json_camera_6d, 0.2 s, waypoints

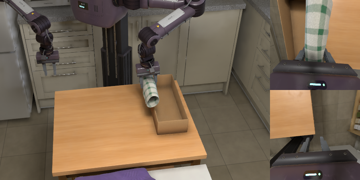R -446 -92 1953, 0 80 61, -99 8 -10, 36. L 67 -26 1843, 6 78 62, -99 13 -6, 57. Base. Camera 1265, 0 -79 -61
{"right": {"position": [-0.446, -0.092, 1.953], "rotation": [0.127, 0.601, -0.789, -0.992, 0.079, -0.100], "gripper": 0.036}, "left": {"position": [0.067, -0.026, 1.843], "rotation": [0.131, 0.608, -0.783, -0.989, 0.132, -0.064], "gripper": 0.057}, "base": [0.000, 0.000, 0.000]}

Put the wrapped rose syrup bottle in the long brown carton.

{"right": {"position": [-0.445, -0.094, 1.954], "rotation": [0.128, 0.599, -0.790, -0.992, 0.079, -0.101], "gripper": 0.036}, "left": {"position": [0.115, -0.028, 1.844], "rotation": [0.132, 0.606, -0.784, -0.989, 0.133, -0.064], "gripper": 0.047}, "base": [0.000, 0.000, 0.000]}
